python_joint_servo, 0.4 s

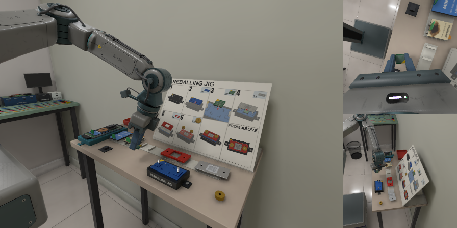R joints -35 68 -69 119 77 83 -6, 451 -45 873, -12 34 -93, 94 34 0, 26. Torso joints 564. Base. Camera 104 -419 1118, 80 53 -28, 56 -83 0
arm.servo_j([-0.605, 1.193, -1.196, 2.077, 1.346, 1.444, -0.112])
arm.gripper.move(0.026)
torso.move(0.564)
base.move(0.000, 0.000, 0.000)

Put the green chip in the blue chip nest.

arm.servo_j([-0.495, 1.231, -1.196, 1.923, 1.134, 1.428, -0.570])
arm.gripper.move(0.023)
